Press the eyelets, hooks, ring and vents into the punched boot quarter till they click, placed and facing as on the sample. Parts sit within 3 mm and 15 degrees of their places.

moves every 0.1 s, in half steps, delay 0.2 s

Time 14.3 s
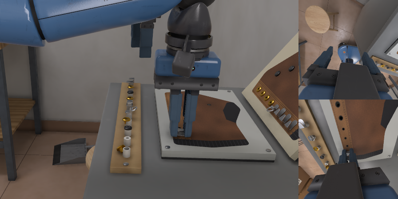C523 R515568374500600499600500502011e437517358 L496558467500600500525500403094e418514459

R499534503
hold
R499532503
R499520503
R499508503
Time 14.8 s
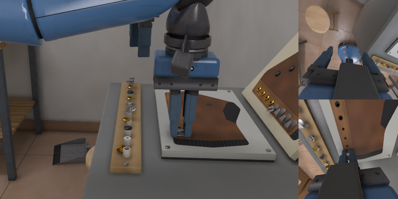C523 R515568374501600499600499501011e437517358 L495558467500600500525500403094e418514459

R499502503
R499498503
hold
hold
hold
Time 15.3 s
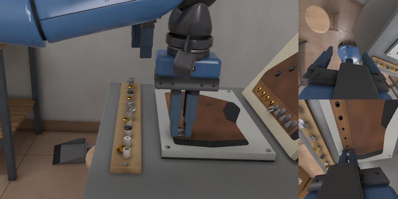C523 R515568374500600499600500502011e437518358 L496559467500600500525500403094e418514459

hold
R501496502503500501510
R500494500503500501507
R500482500
R497466499499498498500
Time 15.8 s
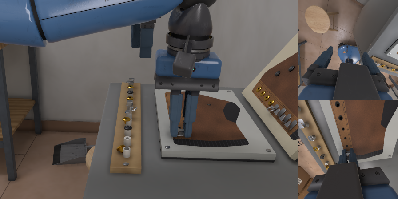C523 R515568374499600500600501502011e437517358 L496559467500600500525500403094e418514459

R484468491500486500500
R470480480500472500500
R454490465500460500500
R440496455500452500500
R433502451500448500500
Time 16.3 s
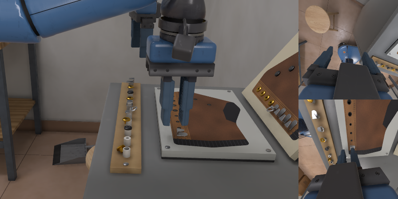C523 R509561370500600500598500521018e432519356 L496559467500600500525500403094e418514459

R435506452500448500500
R447508463498456501500
R465506476498466501500
R483504487500480500500
hold
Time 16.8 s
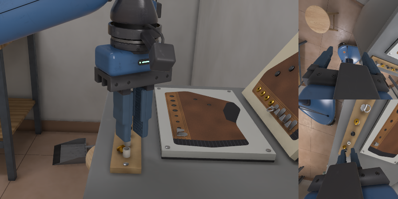C523 R494562359500600500580500560018e417523352 L496559467500600500525500403094e418514459

hold
hold
hold
hold
R500516500
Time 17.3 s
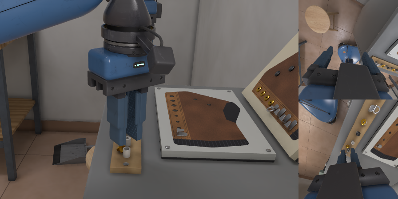C523 R493563358500600500579500562018e416523352 L496559467500600500525500403094e418514459

R500530500
R500528500
R500516500
R500508500
hold
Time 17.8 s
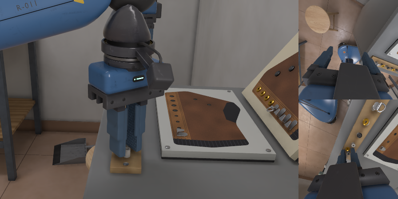C523 R494568358500600500579500562018e415523352 L496559467500600500525500403094e418514459

hold
R500500500500500500482
hold
hold
hold
hold
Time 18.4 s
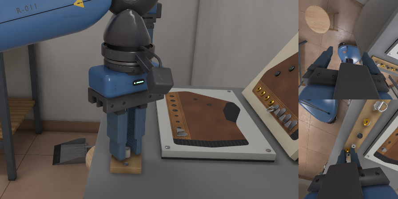C523 R494569358500600500579500562012e415523352 L496559467500600500525500403094e418514459

R498498501500494500500
R498496501500486500500
R499498498500476500500
R499498498500468500500
R499498498500464500500
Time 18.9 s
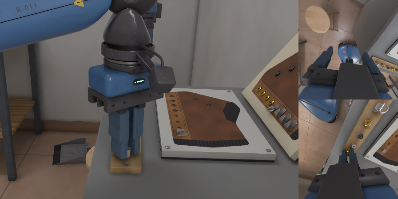C523 R493568358500600500574500567012e415523352 L496559467500600500525500403094e418514459

R497500499500464500500
R497500499500464500500
R500500500500466500500
R500500500500474500500
R500502500500482500500
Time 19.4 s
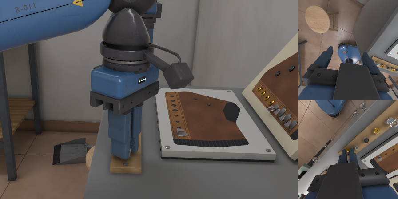C523 R493568358500600500547500588012e415523352 L496559467500600500525500403094e418514459

hold
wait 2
R500498500500500500510
R500500500500500500507
hold
hold
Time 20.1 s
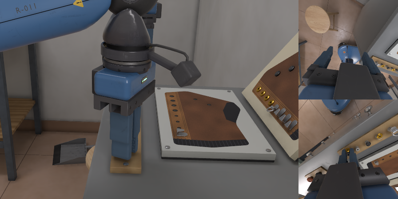C523 R493568358500600500537500593012e415523352 L496559467500600500525500403094e418514459

hold
hold
R497488499
R497468499
R498458494489506493500
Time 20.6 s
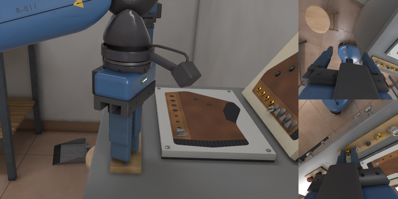C523 R493568358500600500537500593019e415523352 L496559467500600500525500403094e418514459

R496460487471518478503
R492472477457524460500
R492484471451522441500
R497486478452510425500
R502478493459492417500
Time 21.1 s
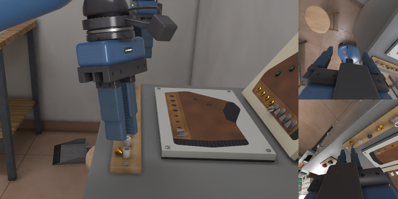C523 R492559353525592470553513584022e402524350 L496559467500600500525500403094e418514459

R503486514473478420500
R501510534484468434500
R499524536492470456500
R498516520498484482500
hold
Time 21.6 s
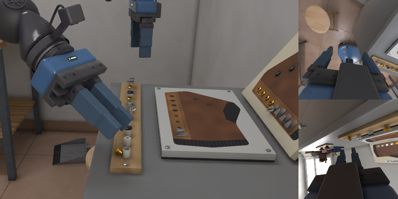C523 R492559358579549463542501591022e381520335 L496559467500600500525500403094e418514459

R501502502500498500500
hold
hold
hold
hold
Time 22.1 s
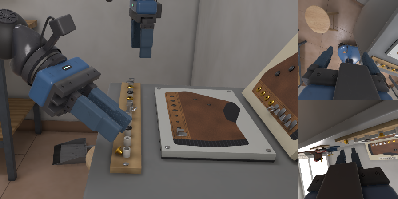C523 R492559359581548465540500592022e380519334 L496559467500600500525500403094e418514459

hold
R500498500
hold
R500506500
R500518500
R500524500
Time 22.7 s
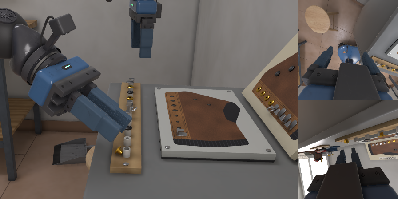C523 R492559358581548465540500592022e380519334 L496559467500600500525500403094e418514459

R499522498
R500518500
R500512500
R500506500
hold
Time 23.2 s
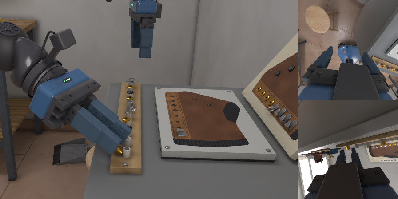C523 R492565358581548465540500592022e381520335 L496559467500600500525500403094e418514459

R498502501500500500478
hold
hold
hold
hold
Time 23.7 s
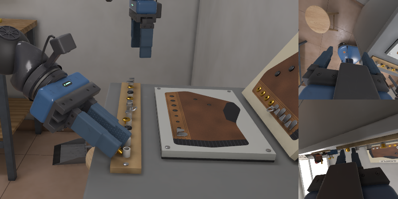C523 R492566358581548465540500592022e381520335 L496559467500600500525500403094e418514459

hold
R500494500
R500482500
R499470498
R500460500
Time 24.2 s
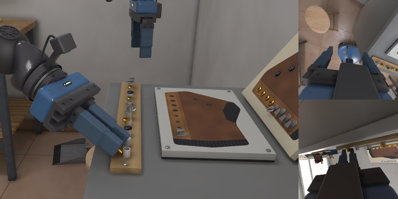C523 R492565358581548465540500592012e380520335 L496559467500600500525500403094e418514459

R508454504506506504500
R521454512515518514500
R537474528526530527500
R548512549535536541500
R553532569540536550500
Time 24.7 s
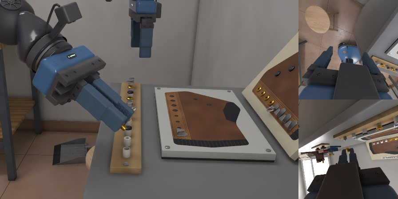C523 R495554360574556462548496588012e388522341 L496558467500600500525500403094e418514459

R555524587546534556500
R551506597547528558500
R548486598546518554500
R543488589541510547500
R535516573535504541500
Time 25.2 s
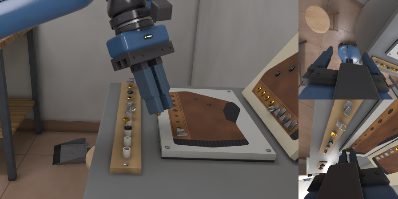C523 R510559382526594477575496566012e428520362 L496559467500600500525500403094e418514459

R523536549526502527500
R510528522
R501514504504500501500
R496506499
R496502499500500500500
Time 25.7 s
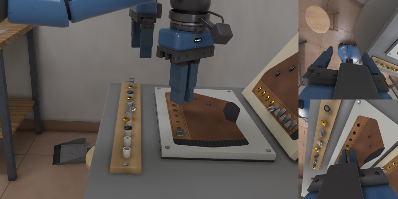C523 R517563395500600500578500563012e443514366 L496559467500600500525500403094e418514459

hold
hold
hold
hold
hold
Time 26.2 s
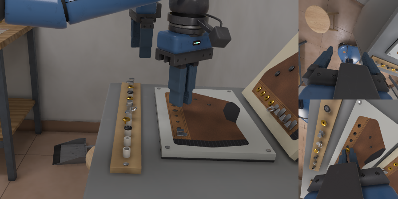C523 R516563395500600500578500563012e443514366 L496559467500600500525500403094e418514459

hold
hold
R498508501
R498518501
R500518500
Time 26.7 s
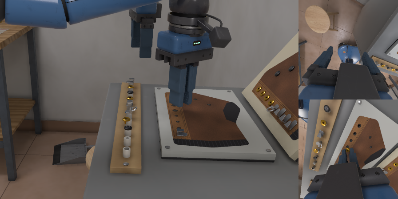C523 R516564395500600500578500563012e442514366 L496559467500600500525500403094e418514459

R500512500
R500508500
R498506501500500500510
R500504500500500500505
hold
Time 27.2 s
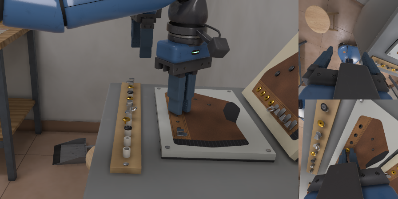C523 R516567395500600500578500563012e442514366 L496559467500600500525500403094e418514459

hold
hold
hold
hold
R498492501
R496488499
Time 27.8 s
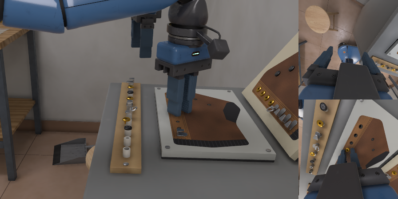C523 R516568395500600500578500563017e442514366 L496559467500600500525500403094e418514459

R483492499
R472498497
R478502497
R491506499
R500512500
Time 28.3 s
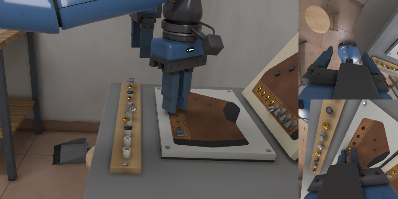C523 R512566395500600500577500563017e438516365 L496559467500600500525500403094e418514459

R500518500
R500524500
R500532500
R500532500
hold
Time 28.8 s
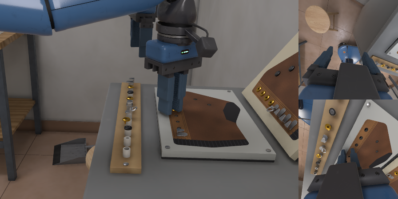C523 R512567395501600501578499563016e438516365 L495558467500600500525500403094e418514459

hold
R499514498
R499500498497500505503
R500494500
R501490502
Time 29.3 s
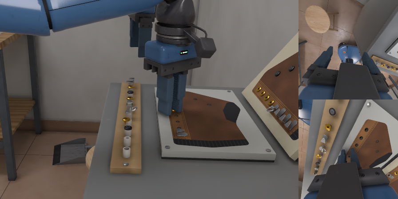C523 R512567395501600501578499563017e438516365 L495559467500600500525500403094e418515459

R507492508
R515496514
R512504511
R506510504
R503510501
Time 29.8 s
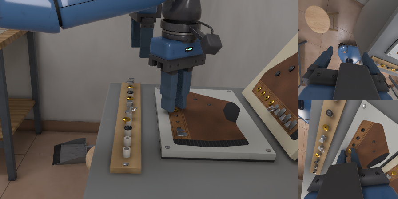C523 R514566397500600500578500563019e441514366 L496558467500600500525500403094e418514459

hold
hold
R497500499500500500481
hold
R500500500
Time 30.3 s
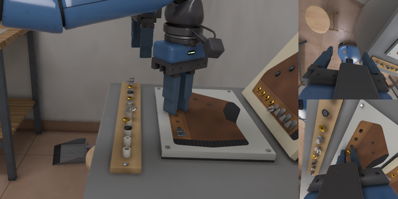C523 R515568397500600500578500563019e441514367 L496559467500600500525500403094e418514459

R500500500500500500500
hold
R500498500
R500496500
hold
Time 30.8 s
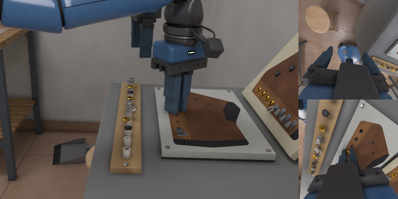C523 R515568397500600500578500563012e441514366 L496559467500600500525500403094e418514459

hold
hold
R500494500499500498510 L497498528
R500492500500500500505 L496500558
R500478500500500500500 L496500571
R494466502500500500503 L496500565
